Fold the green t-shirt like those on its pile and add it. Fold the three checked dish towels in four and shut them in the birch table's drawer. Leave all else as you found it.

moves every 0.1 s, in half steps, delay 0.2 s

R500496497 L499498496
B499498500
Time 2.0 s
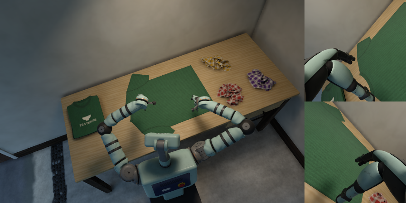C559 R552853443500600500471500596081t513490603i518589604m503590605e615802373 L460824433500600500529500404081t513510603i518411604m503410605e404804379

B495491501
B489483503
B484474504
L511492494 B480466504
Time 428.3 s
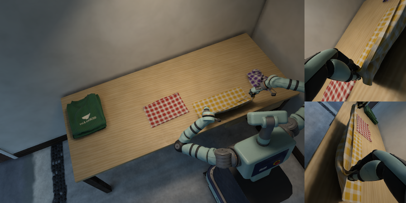C559 R662867465500600504400500506000t513536605i519541605m504539605e749817429 L571863426500600505495505400000t507463604i518462604m502458607e522867370

hold
B499500500
B490500500
B477500500
B467500500
B468500500
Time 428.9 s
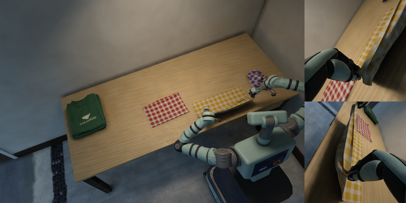C559 R663867463500600503400500506000t513536605i519541605m504539605e751817424 L572864425501600505495505400000t507463604i518462604m502458607e523867365

B479500500
hold
hold
hold
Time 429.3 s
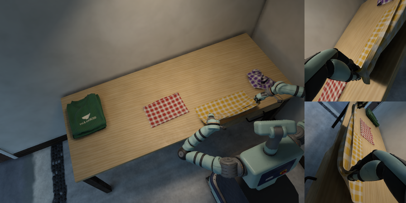C559 R669865449500600505400499506000t513536605i519541605m504539605e755817416 L577862411500600506495506400000t507463604i518462604m502458607e527868356

hold
hold
L501492487
hold
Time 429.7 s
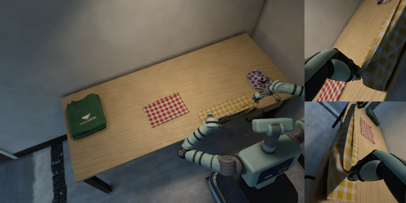C559 R668867452500600504400500506000t513536605i519541605m504539605e755817416 L576863414500600505495505400000t507463604i518462604m502458607e527867357

hold
hold
hold
R501496496 L501496496
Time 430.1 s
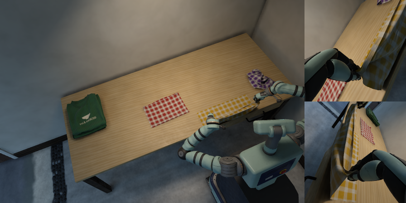C559 R668867452500600503400500506000t513536605i519541605m504539605e755817416 L576863414500600505495505400000t507463604i518462604m502458607e527868357

hold
hold
R500502500 L500498492497508500500
R500504500 L504498484494514500500
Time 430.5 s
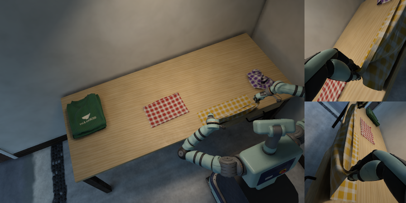C559 R668866452500600504400500506000t513536605i519541605m504539605e755817416 L576863413500600505495505400000t507463604i518462604m502458607e527867357

R499506499 L506500480493516501500
R500506500 L504500482494516500500
L503498489497510500500
hold
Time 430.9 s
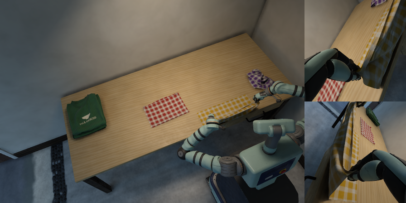C559 R667868452500600503400500506000t513536605i519541605m504539605e754817416 L577863411500600501486501401000t507463604i518462604m502458607e526867356

hold
hold
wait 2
R499502504500498500500 L493500510500502500500
R496504510500496500500 L487502524e518524510
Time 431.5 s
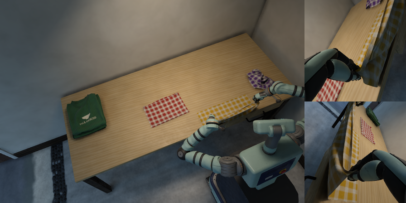C559 R667868452500600503400500506000t513536605i519541605m504539605e754817417 L578864410500600500483500401000t507463604i518462604m502458607e526867356

R496506516501494499500 L486506528499502499500e523528514
R494508517501492499500 L486508528e523528511
R494510517500492500500 L485510530501502501500
R494512517500494500500 L485510527501504501500
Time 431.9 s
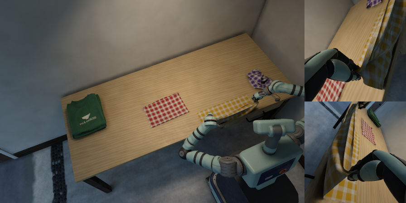C559 R666870456500600504400500502000t513536605i518541605m504539605e752820420 L575865416500600499482499402000t507463604i518462604m502458607e530871358

R493516521501494499500 L485516527
R493520524501492499500 L485520530503504500500
R492524526501492499500 L485526530e541546507
R492524526500492500500 L486530528503504500500e544546507
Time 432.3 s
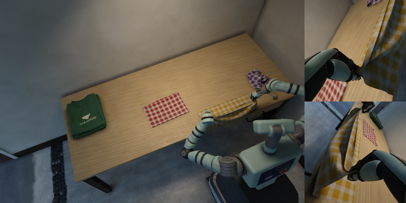C559 R664874461500600503400500496000t513536605i518541605m504539605e749824424 L572870424500600500479500402000t507463604i518462604m502458607e535877360

R493526527500492500500 L486530528e541540504
R493526527501492499500 L486530526503504500500e540534503
R493524524501492499500 L485528524e537530503
R493524521501492499500 L486528523500504500500
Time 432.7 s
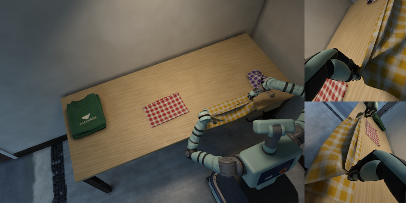C559 R662880467499600503401500489000t513536605i518541605m504539605e745829428 L570877430501600501477501403000t507463604i518462604m502458607e543885361

R493522521501492499500 L487524524
R493520521501494499500 L487524521501502501500
R494518520501494499500 L486524520503502500500
R494518520501492499500 L489522520501504499500
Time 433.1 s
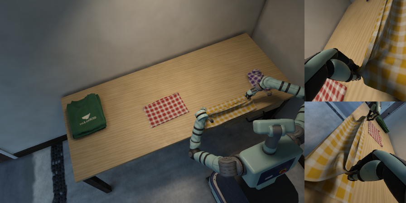C559 R660885472499600503401500484000t513536605i518541605m504539605e741833432 L567883436500600501475501403000t507463604i518462604m502458607e548889362

R496518518501492499500 L487520518500504500500
R496518516500494500500 L489518517
R497510509 L492512509501502501500
hold
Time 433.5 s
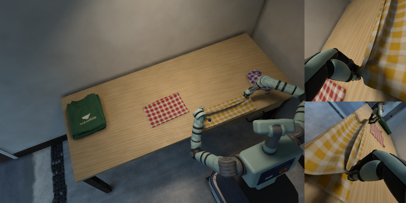C559 R659889476499600503402500479000t513536605i518541605m504539605e737837435 L566887440501600501473501404000t507463604i518462604m502458607e551890362

hold
hold
hold
L496498499
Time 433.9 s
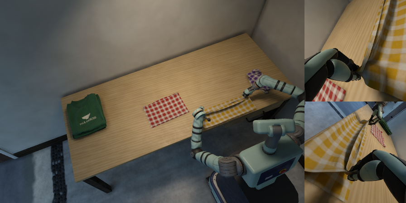C559 R659889476499600503402500479000t513536605i519541605m503539605e736837435 L566888441500600502473502404000t507463604i518462604m502458607e551890362

hold
hold
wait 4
R501506510499496499500 L492506506500502500500
R499512521499492499500 L487514516500504500500e511502508
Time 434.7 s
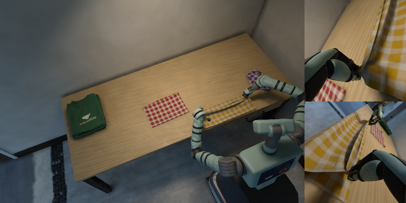C559 R659889476499600503402500479000t513536605i519541605m503539605e736837435 L565888441500600502473502404000t507463604i518462604m502458607e551890362

R499514524497490497500 L487516518500504500500
R500512523497490497500 L487514516500504500500
R500508520499492499500 L487510513500504500500
R500506517500492497500 L489508511
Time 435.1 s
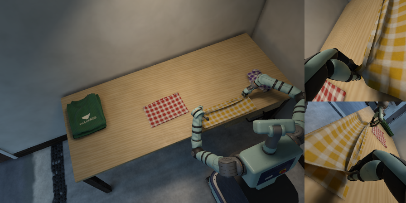C559 R658892481499600500404499473000t513536605i518541605m504539605e731841438 L564891445500600501470501404000t507463604i518461604m502458607e553890364

R503506517501490499500 L489506509
R504506516501490499500 L489504509
R504504507
L493500499
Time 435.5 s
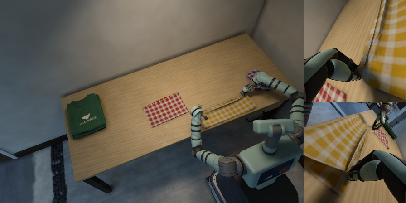C559 R658893485499600500406499467000t513536605i518541605m504539605e726843440 L562893448501600501470501405000t507463604i518460605m502458607e553890365

Li496521488
hold
R504496499 L497496494
R504486487501504499500 L501486484
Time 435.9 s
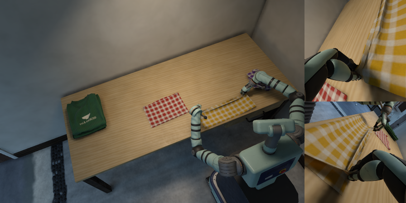C559 R658894485499600500406499466000t513536605i518541605m504539605e726843440 L562893448500600501470501405000t508463604i518460605m502458607e553890365

R504474473501508499500 L505474475500498500500
R505468466501510499500 L510466470500496500500
R507468465499510499500 L512464467500496500500e497500497
R507468465499510499500 L511466466500496500500
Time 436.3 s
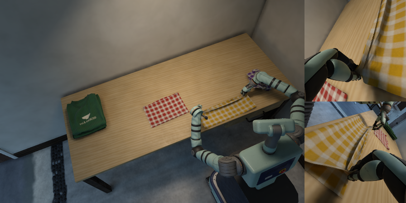C559 R658890482500600500405500470000t513536605i518541605m504539605e731840438 L563890445500600501471501404000t508464604i518460605m502458607e552889364

R508468466500508500500 L511464466
R510466465500508500500e525472486 L511462463499496499500
R512464465499506499500 L512458462499496499500
R512464465500504500500 L514456460499496499500
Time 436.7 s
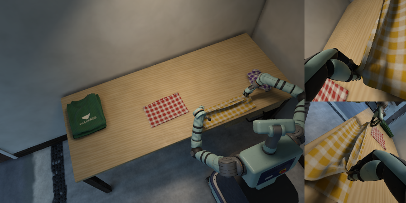C559 R660884475500600500403500476000t513536605i518541605m504538605e738834434 L567883438500600502474502404000t508464604i518461605m502458607e549888363

R512466462500506500500 L514458460
R512468462499506499500 L512462459497496500500e470474496
R512472465499504499500 L514464457
R512476462500504500500 L515468456499498499500
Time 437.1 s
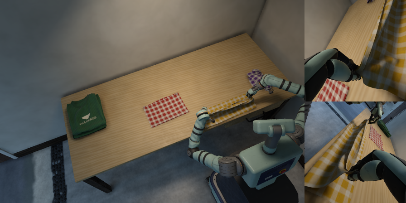C559 R662877467500600501402500481000t513536605i518541605m504538605e744828430 L570874430500600501476501403000t508463604i518461605m502458607e542883362

R514480457500504500500 L517472452499496499500
R515480459499504499500 L517474452e467472488
R512482462 L517478455500498500500e474476489
R510488470500502500500 L512484465499498499500e479480490
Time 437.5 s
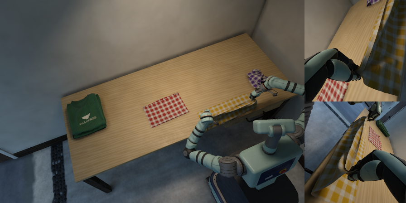C559 R665872459500600501401500484000t513536605i518541605m504538605e749823424 L573868421500600500479500402000t508463604i518461605m502458607e534876359

R507492482500504500500 L507490476499498499500
R501500496 L499500496
R496508510 L493508513
R492516517 L489516523
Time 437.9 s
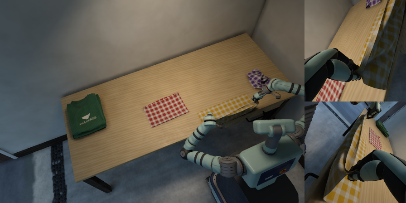C559 R667870454500600501401500486000t513536605i518541605m504538605e751821421 L576866415499600500481500402000t508463604i518461604m502458607e531873358

R492518520500498500500 L487522527
R492518523 L487524527501502499500e540544505
R492520523500498500500 L487524527503504500500e545546505
R490524524 L486526528e545542505
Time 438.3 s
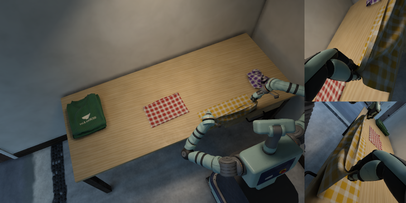C559 R665874459500600500401500485000t513536605i518541605m504538605e748825425 L574871421500600500480500402000t508463604i518461604m502458607e537880359

R490526524500498500500 L485528530503504500500
R492526526 L485530530
R490524527501496499500 L486530528501504501500
R492522526503494500500 L487528527501504501500
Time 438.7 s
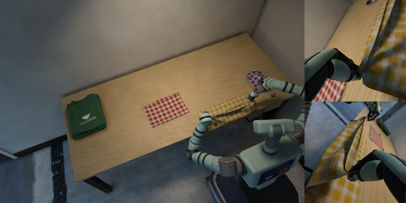C559 R663880464500600499401500483000t513536605i518541605m504538605e744830429 L571876427501600501477501403000t508463604i518461604m502458607e545887360

R490520524503496500500 L486526526e533520507
R492520523501494499500 L486526526501502499500
R492520523500494500500 L486526526500504500500
R492518523500494500500 L487524524501504501500
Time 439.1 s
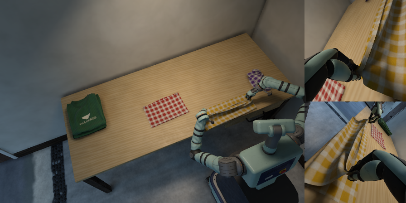C559 R661885470500600500402500480000t513536605i518541605m504538605e740835433 L568883434501600501475501403000t508463604i518461605m502458607e551891361

R493516521501494499500 L489522520501504501500
R494514520503492500500 L489520517500504500500
R496512518503492500500 L490518516500504500500
R496512516501492499500 L492516514503504500500
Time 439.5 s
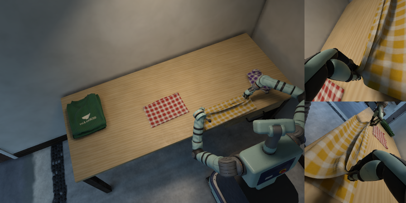C559 R659890475500600499403500475000t513536605i518541605m504538605e735839436 L566889439500600501472501404000t508463604i518461605m502458607e554892362

R496510513500492500500 L492514514503504500500
R499504507 L493508507
hold
L499496496500500500500
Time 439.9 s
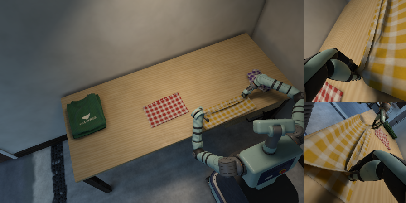C559 R658893479500600499405499469000t513537605i518541605m504538605e731842438 L565893443501600502469502405000t507463604i518461605m502458607e555892362

L499496496
hold
hold
hold
